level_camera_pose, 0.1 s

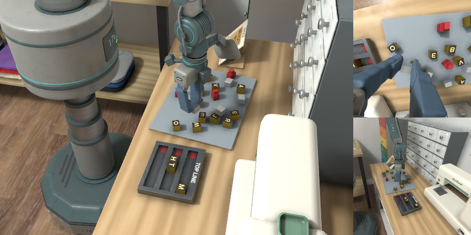R 34 743 818, 1 100 1, 66 -1 75, 23. Camera 1581, -2 70 71, 100 2 0
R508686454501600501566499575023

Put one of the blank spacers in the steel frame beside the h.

R504686439500600499593500536000
